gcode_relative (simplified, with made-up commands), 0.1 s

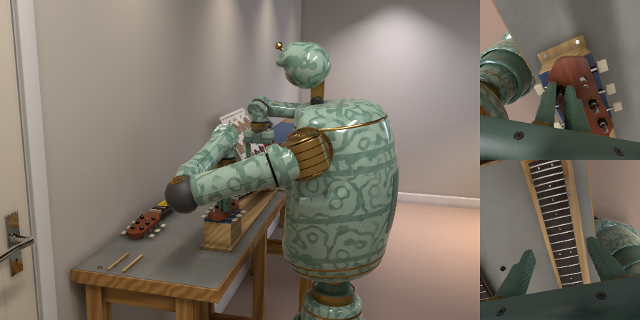R 339 -470 162, 0 0 -100, -100 1 0, 70. L 332 25 127, 0 1 -100, 80 -61 0, 12. Base. Camera -90 1447 606, 25 -94 -22, -97 -26 1

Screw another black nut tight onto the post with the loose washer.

T2 G91 G1 X-0.4 Y-0.1 Z-0.3 A0.0 B0.0 C-2.1 S0.0
